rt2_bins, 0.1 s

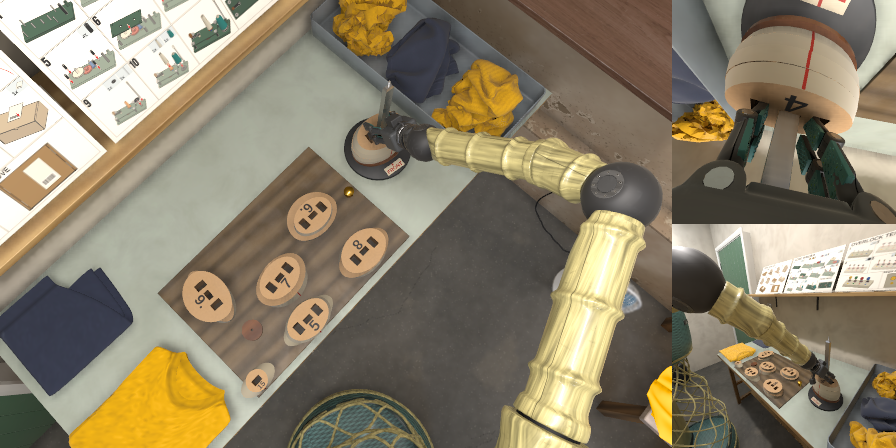R 894 -457 144, 66 13 -74, -19 98 0, 47. Base. Camera 375 -90 1452, 24 -11 -97, -43 -90 -1

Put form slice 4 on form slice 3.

0 128 128 128 128 128 128 114 128 128 128
